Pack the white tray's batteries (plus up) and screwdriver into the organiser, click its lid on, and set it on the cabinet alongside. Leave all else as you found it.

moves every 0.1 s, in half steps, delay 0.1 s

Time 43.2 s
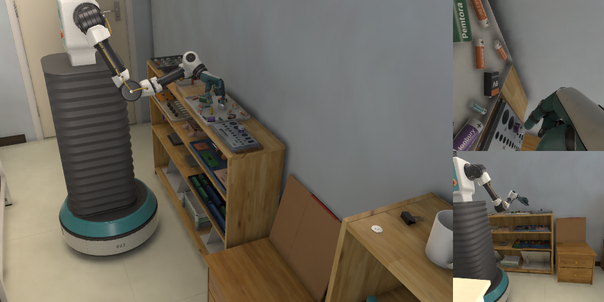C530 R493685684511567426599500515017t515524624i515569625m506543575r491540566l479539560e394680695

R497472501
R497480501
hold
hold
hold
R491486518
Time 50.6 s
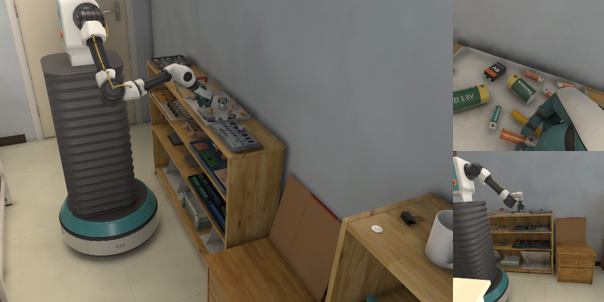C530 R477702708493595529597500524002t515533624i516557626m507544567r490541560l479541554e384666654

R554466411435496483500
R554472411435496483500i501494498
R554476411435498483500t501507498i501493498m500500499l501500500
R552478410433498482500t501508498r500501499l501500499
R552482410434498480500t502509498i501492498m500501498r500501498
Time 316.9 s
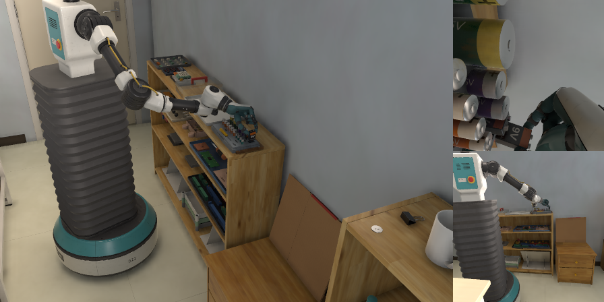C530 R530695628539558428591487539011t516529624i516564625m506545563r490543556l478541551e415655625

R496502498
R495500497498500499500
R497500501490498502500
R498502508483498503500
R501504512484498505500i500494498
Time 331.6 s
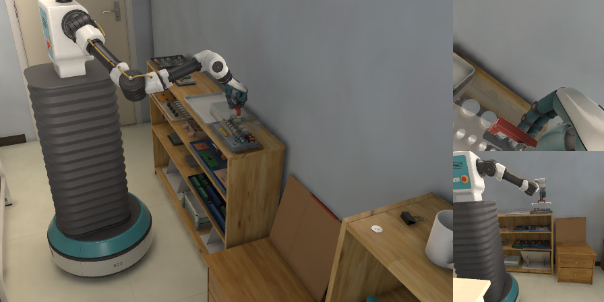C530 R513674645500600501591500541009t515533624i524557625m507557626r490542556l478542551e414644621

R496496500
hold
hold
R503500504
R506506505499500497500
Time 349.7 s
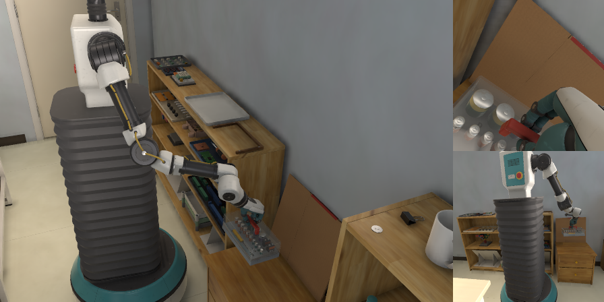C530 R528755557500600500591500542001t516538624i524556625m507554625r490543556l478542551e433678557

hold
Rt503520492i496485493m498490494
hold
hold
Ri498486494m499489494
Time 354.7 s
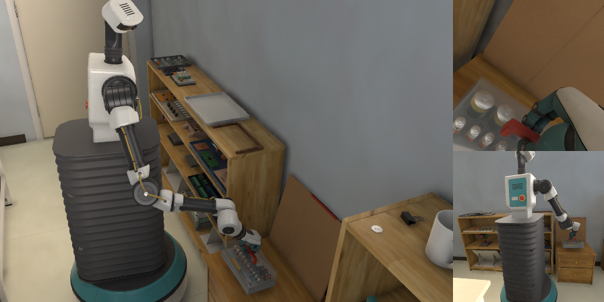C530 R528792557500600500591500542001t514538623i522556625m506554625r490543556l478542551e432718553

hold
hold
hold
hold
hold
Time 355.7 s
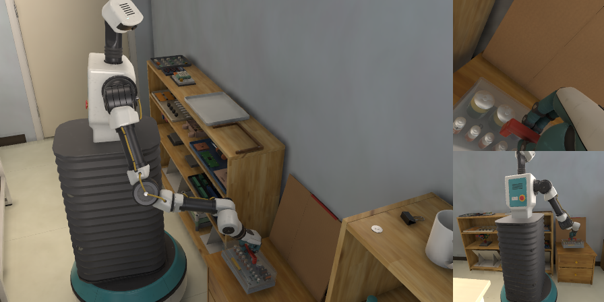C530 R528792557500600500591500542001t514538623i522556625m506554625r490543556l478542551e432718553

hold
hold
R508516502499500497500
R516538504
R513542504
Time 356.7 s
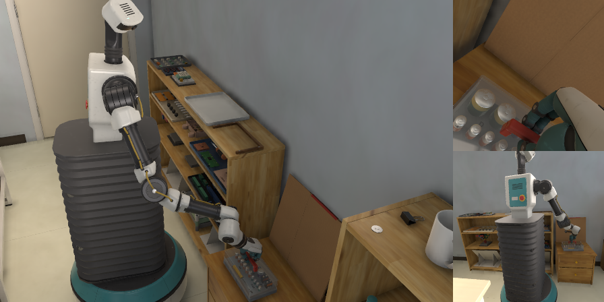C530 R529803556500600500591500542001t514538623i522555624m506553625r490543556l478542551e439717559

hold
hold
Rt501517494m500494497
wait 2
R497502501t501509497i499494498m500497499
R499498502t500500499i500499500m499500500
Rt500498500i500502500m500502500
Rt500496500i500504500m500504500
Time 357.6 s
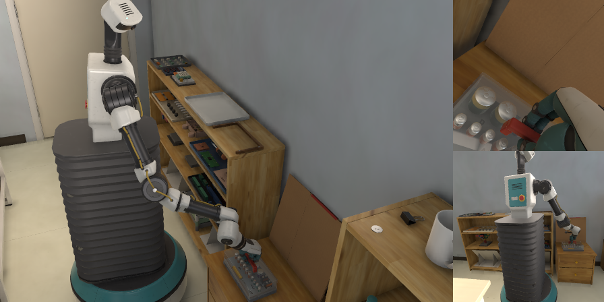C530 R529804556501600500591499542000t515539623i522554624m506550624r490543556l478542551e440717559

Rt500490500i500512500m500515500r500499502l500499501
Rt500482500i501516501m500520501r500498506l500500503
Rt500481500r500499504l500499503
Rt500483500i501508501m500509501r500499503l501498506
Rt500488501i501503501r500499505
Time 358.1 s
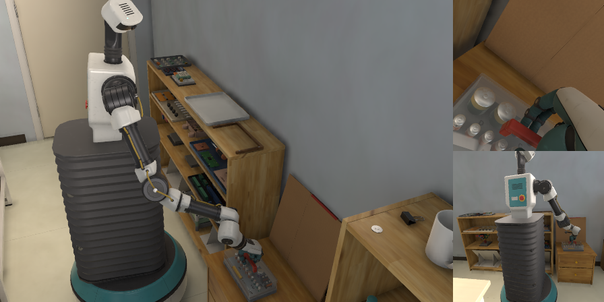C530 R530804556501600500591499542031t515523623i523569624m506569624r490541560l478541554e440717559

R496500500t500495501i501503501l500500503
R495500502t500505501i501503501r500500504l500500502
Rt500510500i501500500m500499500
Rt501518498i500495499m500495499r500501499l501500499
Rt502526495i499490498m500491498r500500497l501500497
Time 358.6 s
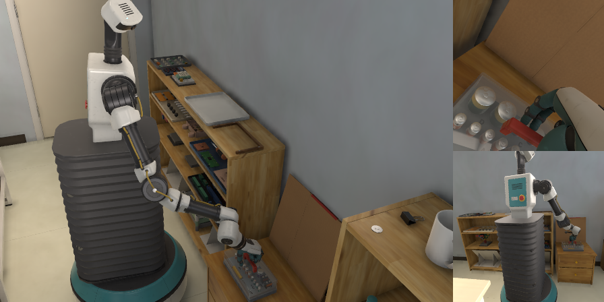C530 R529804556501600500591500542042t515514624i524572625m506572625r490540565l478539559e439717559

Rt502526494i499491498m500491497
R499494502t501514496i499496499m500496498l500500499
R497482501t499494502i500505501m500505501r500500501l500500501
R497460501t499480504i501514502m501514503r500500502
R499438502t499477504i501516502m501515503l500499502
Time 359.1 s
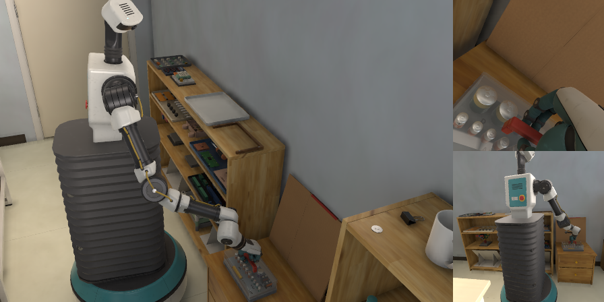C530 R529804556500600500591500542012t516537620i523564624m506564622r491540563l479540556e439718559

R491420496r500500502l500500502
R482400491l500500502
R468390484r499500502
R456388480
R452406480
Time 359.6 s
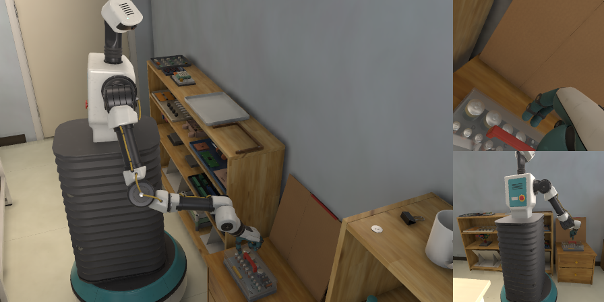C530 R526784554501600500591499542049t515514624i524579626m507579625r490540565l479539559e427716547

R455430482
R466458487
hold
hold
hold
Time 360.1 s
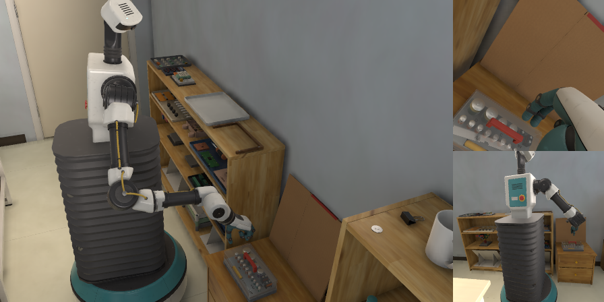C530 R517770551501600500591499542050t515514624i524579625m507579625r490540566l479539559e418706530

hold
hold
R497496501
hold
hold
hold
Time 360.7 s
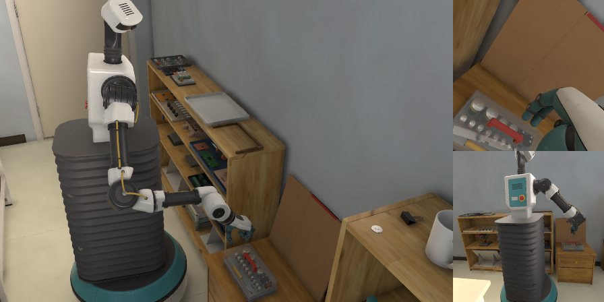C530 R517770551501600500591499542050t515514624i524579625m507579625r490540566l479539559e418705530

hold
hold
hold
hold
hold
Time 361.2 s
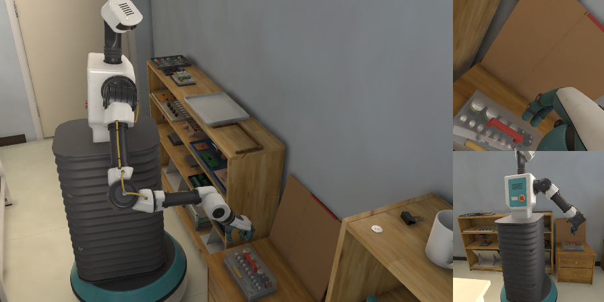C530 R517770551501600500591499542050t515514624i524579625m507579625r490540566l479539559e418705530

hold
hold
hold
hold
hold
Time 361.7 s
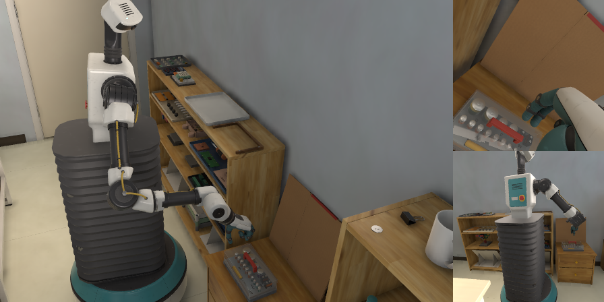C530 R517770551501600500591499542050t515514624i524579625m507579625r490540566l479539559e418705530

done
